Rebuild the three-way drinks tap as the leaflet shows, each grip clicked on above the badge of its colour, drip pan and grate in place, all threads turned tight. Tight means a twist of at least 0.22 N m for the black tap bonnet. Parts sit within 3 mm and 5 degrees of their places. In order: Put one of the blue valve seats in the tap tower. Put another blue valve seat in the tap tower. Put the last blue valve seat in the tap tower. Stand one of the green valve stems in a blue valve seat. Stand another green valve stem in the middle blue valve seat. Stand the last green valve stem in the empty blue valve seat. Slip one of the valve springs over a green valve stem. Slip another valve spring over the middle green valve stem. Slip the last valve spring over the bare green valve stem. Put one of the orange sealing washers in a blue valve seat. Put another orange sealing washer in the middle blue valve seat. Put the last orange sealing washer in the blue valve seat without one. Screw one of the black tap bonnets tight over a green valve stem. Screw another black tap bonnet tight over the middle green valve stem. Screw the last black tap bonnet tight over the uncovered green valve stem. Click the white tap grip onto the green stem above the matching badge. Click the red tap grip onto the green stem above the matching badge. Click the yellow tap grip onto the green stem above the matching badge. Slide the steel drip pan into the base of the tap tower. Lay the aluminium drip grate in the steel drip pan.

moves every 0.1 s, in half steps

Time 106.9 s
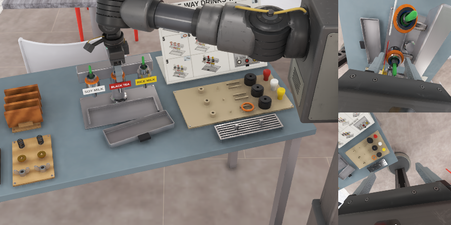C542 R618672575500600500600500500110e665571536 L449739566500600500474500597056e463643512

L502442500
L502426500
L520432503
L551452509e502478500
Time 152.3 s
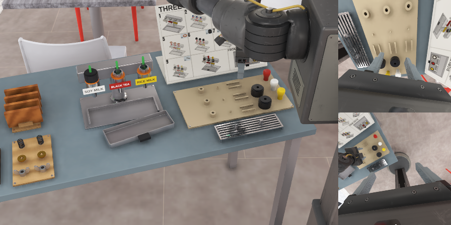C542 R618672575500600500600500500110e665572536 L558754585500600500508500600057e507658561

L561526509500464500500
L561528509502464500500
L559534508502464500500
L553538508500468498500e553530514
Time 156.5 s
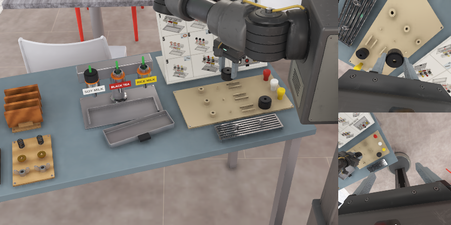C542 R618672575500600500600500500110e665572536 L543752583500600501428500570044e497660555

L431458490500464500500
L429456490498464500500
L429458490498464500500e453464461
L429456490500464500500e457454464
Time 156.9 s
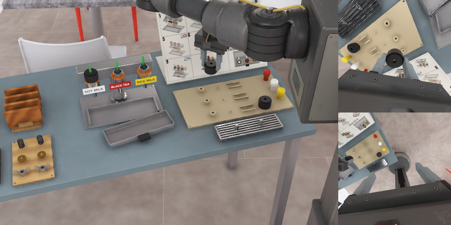C542 R618672575500600500600500500110e665572536 L527743580500600500412500547044e485652546

L431456488500466500500e456460457
Re501502496 L431458488500466500500e460462456
L429456490500464500500e464460454
L429456490500464500500e468464455
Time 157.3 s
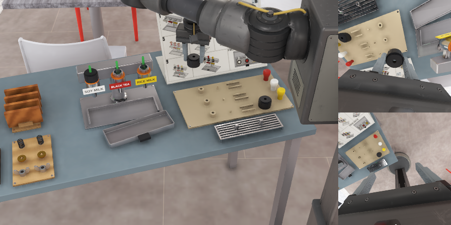C542 R618672575500600500600500500110e665572536 L512734578501600501403500522044e476643536

L429458490498464502500e473468460
L429456490498464502500e474474458
L431456490500464500500e476472456
L431458490500464500500e478470456
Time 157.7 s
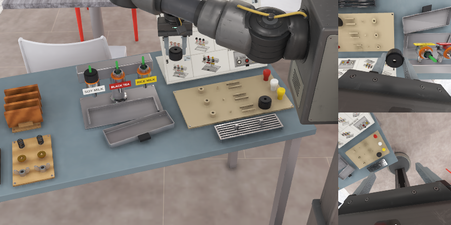C542 R618672575500600500600500500110e665572536 L497724576501600501400501495044e470636526

L429460490500464500500
L425470485500464502500
L421480485500464502500
L417490484500464500500
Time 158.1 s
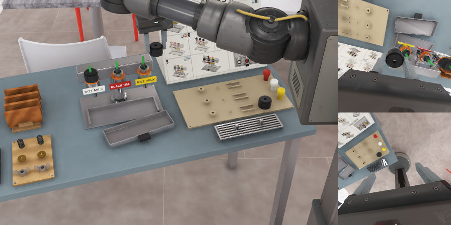C542 R618672575500600500600500500110e665572536 L480718573500600501405501468044e466635517

L418496482500466500500
L418500480500466502500
L418500482500464502500
L416500480500464502500e493500481
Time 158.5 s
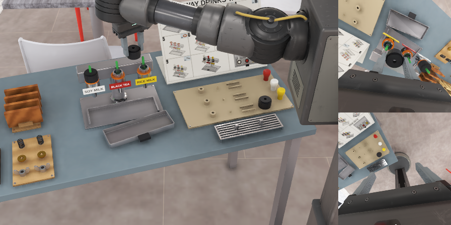C542 R618672575500600500600500500110e665572536 L462718569501600500417501444044e463637511

L420502481500466500500
L437514487500472500500
L455530490500480502500
L478540495
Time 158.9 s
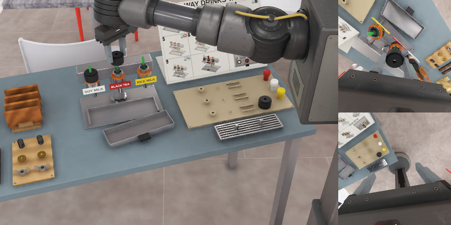C542 R618672575500600500600500500110e665572536 L449723566500600500429500430044e462638509

L494546499
L500544500
L502538500
L502522500
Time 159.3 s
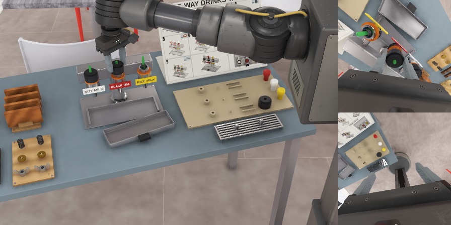C542 R618672575500600500600500500110e665572536 L449732566500600500429500430044e462642510

hold
hold
hold
L502506498
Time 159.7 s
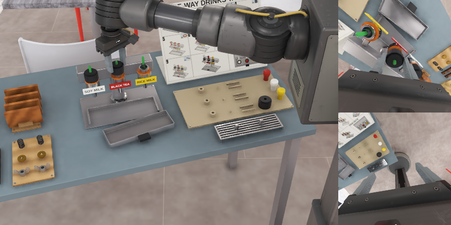C542 R618672575500600500600500500110e665572536 L449732566500600500429500430044e462642510

L502508498
L500508500
L500510498
L500508500
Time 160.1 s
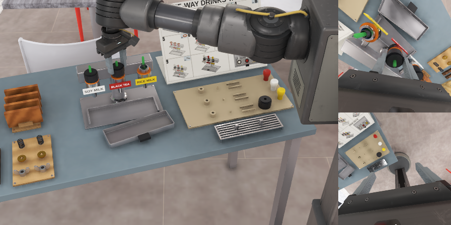C542 R618672575500600500600500500110e665572536 L449733566500600501429500430044e462642510

hold
hold
L500508500500500500510
hold
hold
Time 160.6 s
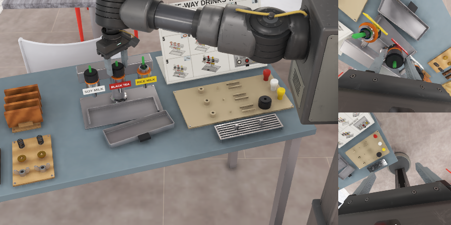C542 R618672575500600500600500500110e665572536 L449734566500600501429500430054e462643510

hold
L500500500
L502506498
L502508498500500500460
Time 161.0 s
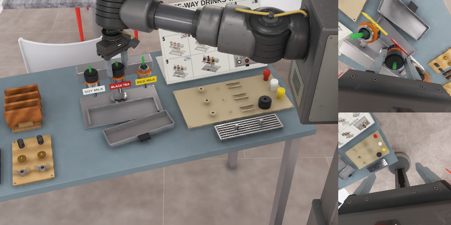C542 R618672575500600500600500500110e665572536 L449736566500600500429500430054e462643510

L500504500500500500460
L500500502500500500460
L500500500500500500460
L500500500500500500490
L500500500500500500490
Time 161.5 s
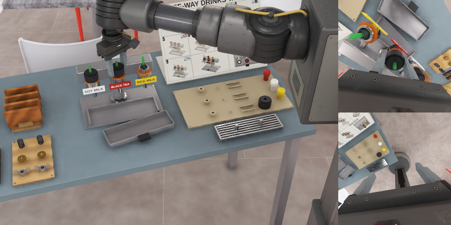C542 R618672575500600500600500500110e665572536 L449736566500600500429500430045e462643511

L500500500500500500490
hold
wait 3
L500500500500544500500
L500500500500590500500
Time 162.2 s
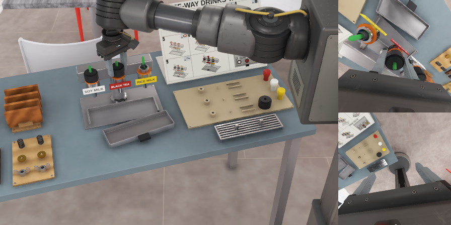C542 R618672575500600500600500500110e665572536 L449736566500600500420500440045e462643511

L500500500500606500500
L500500500500608500500
L500500500500608500500
L500500500500608502500
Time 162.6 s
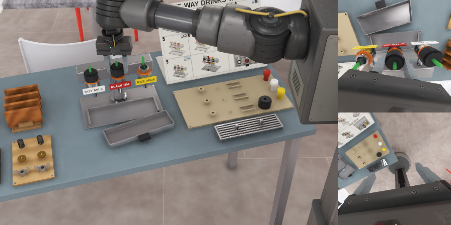C542 R618672575500600500600500500110e665572536 L449736566501600500401500515045e462643511

L500500500500608502500
L500500500500606500500
L500498500502608500500
L500498500502608502500
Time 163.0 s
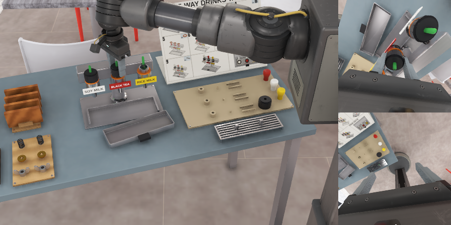C542 R618672575500600500600500500110e665572536 L449736566501600500442500582045e463642511

L500498500502608502500e500502498
L500498500502608500500
L500498500502608500500
L500498500502608500500
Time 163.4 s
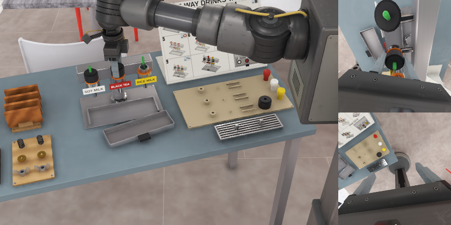C542 R618672575500600500600500500110e665572536 L449736566500600500520500598045e463642512

L500498500502608500500e500506498
L500498500502608500500
L500498500502606500500
L500498500502606500500
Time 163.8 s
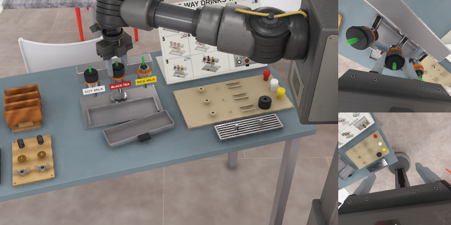C542 R618672575500600500600500500110e665572536 L449736566500600500585500553045e463642512

L500498500502608500500
L500498500502608500500
L500498500502608500500e499506496
L500498500500608500500
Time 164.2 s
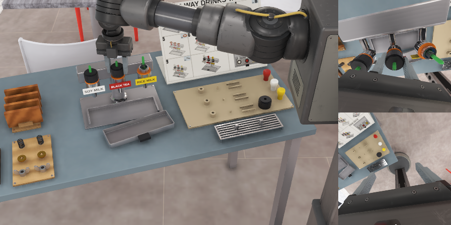C542 R618672575500600500600500500110e665572536 L449736566500600500597500476045e463642511

L500498500500608500500
L500498500500608500500
L500496500500606500500e500502500
L500496500500600500500
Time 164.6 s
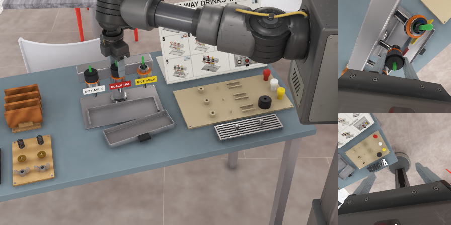C542 R618672575500600500600500500110e665572536 L449736566500600500550500413044e463642511

L500496500500564500500
L500496500500522500500
hold
hold
L500496500500500500510
